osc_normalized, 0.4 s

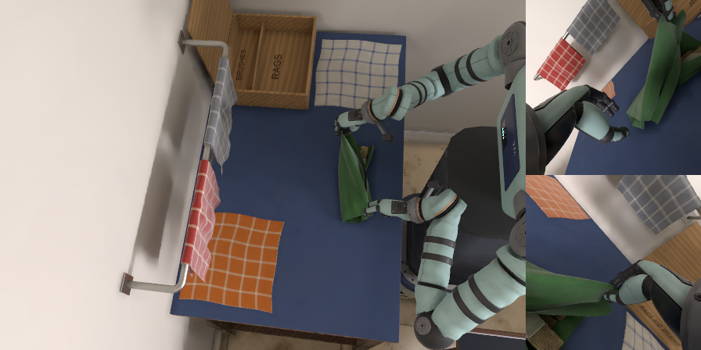R 469 -117 99, 14 0 -99, 99 0 14, 0, tips 13 37 104, 17 48 106, 3 37 104. L 363 107 72, 33 -1 -94, -94 0 -33, 31, tips 13 -18 104, 18 -61 105, 3 -61 105. Base. Camera 506 538 1364, 13 -37 -92, -99 -12 -9

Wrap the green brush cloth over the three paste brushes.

[0.009, 0.002, -0.003, 0.000, 0.000, 0.000, 1.00, 0.000, 0.000, 0.000, 0.000, 0.000, 0.000, 0.000, 0.000, 0.000, -0.013, -0.002, 0.003, 0.000, -0.009, 0.000, 0.24, 0.000, 0.000, 0.000, 0.000, 0.000, 0.000, 0.000, 0.000, 0.000, 0.000, 0.000, 0.000]
